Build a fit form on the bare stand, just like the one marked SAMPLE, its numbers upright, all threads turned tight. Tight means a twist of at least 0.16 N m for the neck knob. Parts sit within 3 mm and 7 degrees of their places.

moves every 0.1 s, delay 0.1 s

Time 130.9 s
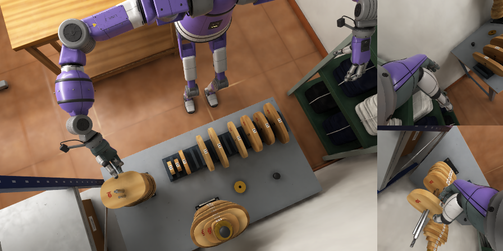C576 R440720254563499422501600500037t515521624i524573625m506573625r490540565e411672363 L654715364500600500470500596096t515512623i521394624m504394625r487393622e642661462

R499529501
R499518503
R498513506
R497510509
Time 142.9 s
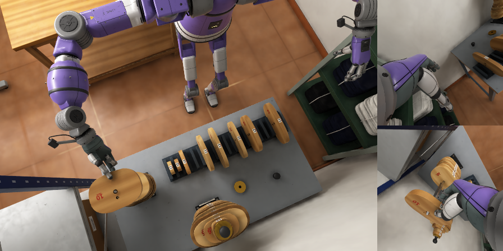C576 R440699253562495421500600494013t515533624i523561625m506561624r490543556e409668367 L654715364500600500470500596096t515512623i521394624m504394625r487393622e642661462

R500505500t500499500i499501500m500501500
R501502500t500499500i500502500m500502500
Rt500498500i500502500m500502500
Rt500494500i500505500m500506500r500499501
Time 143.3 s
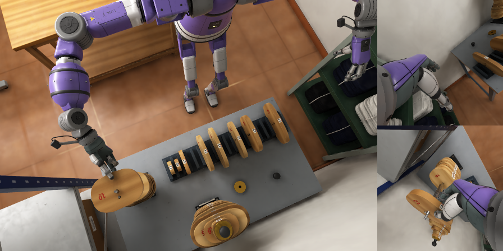C576 R440702253562495421500600494017t515531624i523564625m507563625r490543556e410669366 L654715364500600500470500596096t515512623i521394624m504394625r487393622e642661462

Rt500491500i500510500m500510500r500499505
Ri501510500m500510500r500497507
R500507500i501508499m500505500r500498507
R500517500501500500500t500498500r500499505
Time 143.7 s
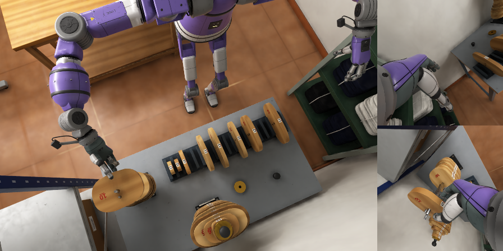C576 R440702253562495421500600494035t515523624i523574625m507573625r490541561e410669366 L654715364500600500470500596096t515512623i521394624m504394625r487393622e642661462

R500531500503500500500i500499500
R500542500505500500500i500496501m499499501
R500545500504501500500i500495501
R500541500m499498500
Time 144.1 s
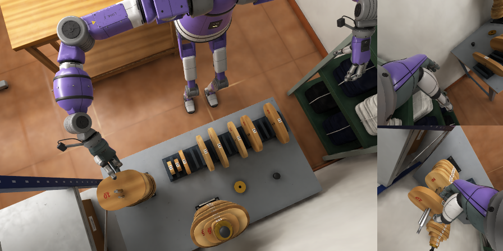C576 R440713253562498421500600498039t515522624i524575625m507575625r490540565e411671364 L654715364500600500470500596096t515512623i521394624m504394625r487393622e642661462

R499531501501500500500
R499523502
R498514504i500498499m501499500
R497509507
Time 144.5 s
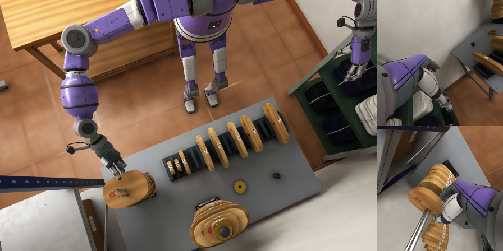C576 R440727253562500421500600500037t515521624i524573626m506573625r490540565e412675361 L654715364500600500470500596096t515512623i521394624m504394625r487393622e642661462

R496507511i500499500
R495507511
R495505511
R495506511
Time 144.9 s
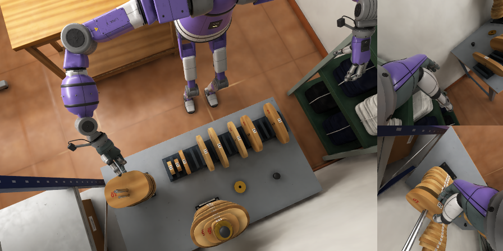C576 R438731256562500421500600500036t515521624i524573625m507573625r490540565e411674363 L654715364500600500470500596096t515512623i521394624m504394625r487393622e642661462

R496503514501501500500
R495499519503502499500m500499500
R500496524507505497500t500504500m500495500
R510498526511508495500e493485519
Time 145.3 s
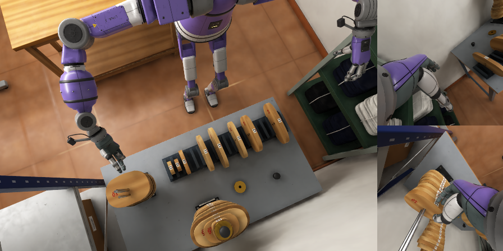C576 R436732262560501420500600502036t515521624i524572626m507573625r490540566e410671367 L654715364500600500470500596096t515512623i521394624m504394625r487393622e642661462

R522501523514511494500t500501500i500499500m500499500e496489514
R529503516515511494500t500506499i499494499m500497499
R531504511515511494500t500502500i500497500m500499500
R532505510516512493500t500505499i500498499m500497499
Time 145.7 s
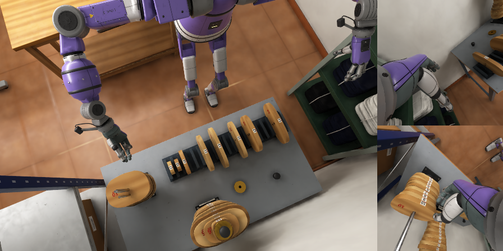C576 R443732271550512414509598519029t515525624i524570625m507569625r490540566e408666372 L654715364500600500470500596096t515512623i521394624m504394625r487393622e642661462

R531505509516512493500t501513497i500494499m499493498r500500498
R531504509516512493500t500503500i500498500m500498500r500500501
R531504508516512493500t501507498i499495499m500496499r500500498
R530503507516512493500t499491502i500503501m500504501r500500501
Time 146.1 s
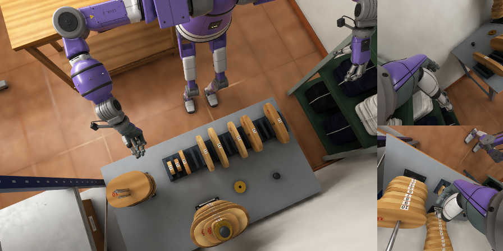C576 R455735275537528411522590537014t516535622i523564624m506563624r490540565e409666370 L654715364500600500470500596096t515512623i521394624m504394625r487393622e642661462

R530503506516512494500m500504501r500500501
R529503505515512494500
R529503504515512493500
R529502504515512493500
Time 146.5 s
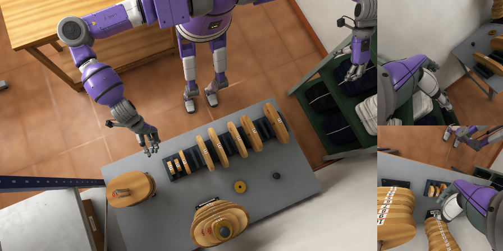C576 R467737278525545414537578551025t515527624i523567625m506567625r490540566e410672364 L654715364500600500470500596096t515512623i521394624m504394625r487393622e642661462

R530502504515511494500
R530502503515511494500
R530503503516512493500
R530502502515512493500
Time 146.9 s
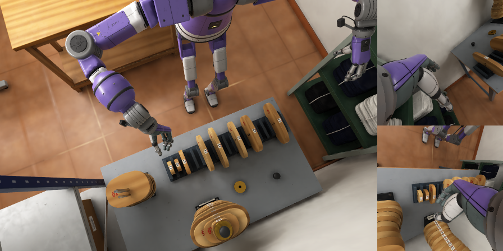C576 R479738280516561422552562559026t515526624i523567625m506567625r490540566e415680357 L654715364500600500470500596096t515512623i521394624m504394625r487393622e642661462

R530502502515512493500
R530502502515511494500
R530502501515511494500e519512479
R530502501515511494500
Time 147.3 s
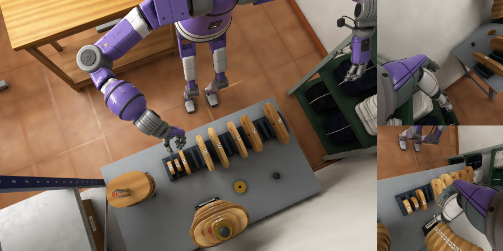C576 R491740282510575435567543560026t515526624i523567625m506567625r490540566e422688349 L654715364500600500470500596096t515512623i521394624m504394625r487393622e642661462

R531503501515512493500
R531504502515512493500
R531505501515511494500
R531506501515511494500
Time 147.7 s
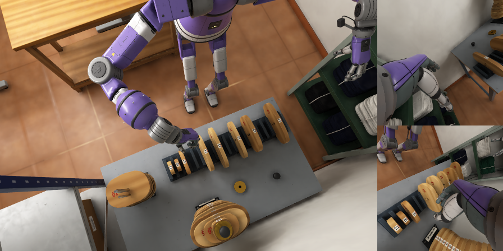C576 R504741283508587452580524555026t515526624i523567625m506567625r490540566e430693341 L654715364500600500470500596096t515512623i521394624m504394625r487393622e642661462

R531508501515511494500
R531509500514511494500
R525511499511509495500
R516514499507506496500
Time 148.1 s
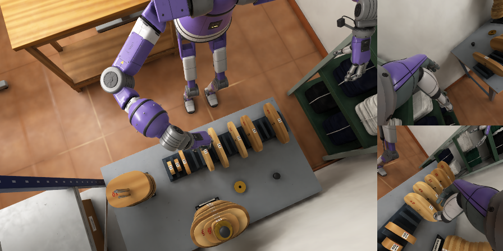C576 R517745285509595471589506545026t515526624i523567625m506567625r490540566e440698335 L654715364500600500470500596096t515512623i521394624m504394625r487393622e642661462

R508512500
R503506500
R500501499500500500500
hold
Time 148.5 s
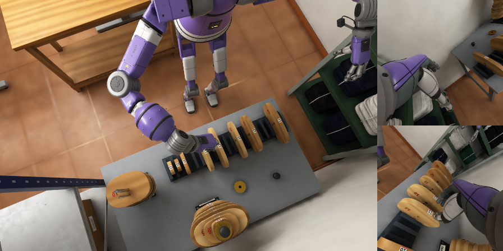C576 R522749285511597476591500541026t515526624i523567625m506567625r490540566e444701334 L654715364500600500470500596096t515512623i521394624m504394625r487393622e642661462

hold
R500504500
R500512500
R501518499
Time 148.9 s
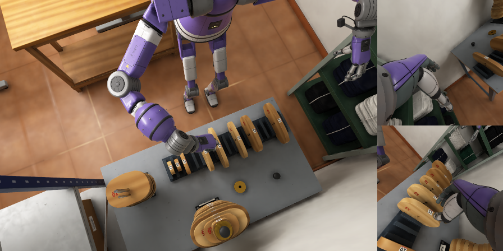C576 R521750285511597477591500540026t515526624i523567625m506567625r490540566e444702334 L654715364500600500470500596096t515512623i521394624m504394625r487393622e642661462

R501520498t500501500i500499500
R501520497t500505500i500495500m500495500
R501520497
R501518498t500505500i500495500m500495500
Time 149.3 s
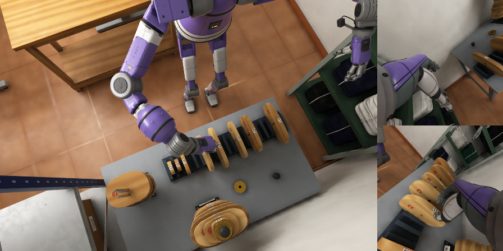C576 R522757284511597477591500541024t515528624i523566626m506566625r490540566e446705335 L654715364500600500470500596096t515512623i521394624m504394625r487393622e642661462

R501515498t500504500i500495500m500495500
R500512498t500499500i500494500m500495500
R500509499t501506498i500497499m500498499
R500506499t502517494i499494497m500495497r500500497
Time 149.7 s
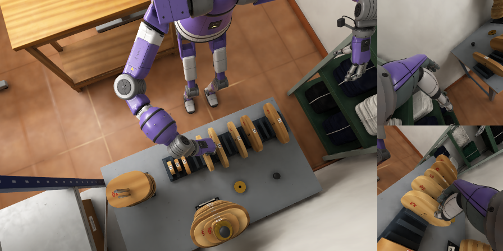C576 R522764283511597477591500540016t515530625i524560626m506561626r490540566e448707335 L654715364500600500470500596096t515512623i521394624m504394625r487393622e642661462

Rt503527490i498491496m499492495
R500502500i498489495m499490495r500500497
Rr500500497
R500496500
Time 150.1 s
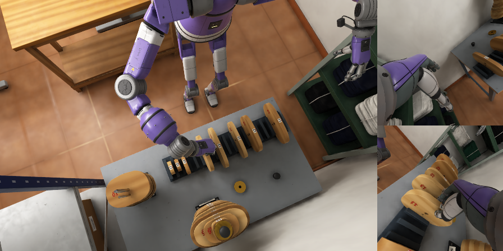C576 R522765283511597476591500541013t514533624i524560625m506560625r490540563e448708335 L654715364500600500470500596096t515512623i521394624m504394625r487393622e642661462

R500487500r500500497
R500472499r500501497
R500457500
R500448500i498488496r500501497
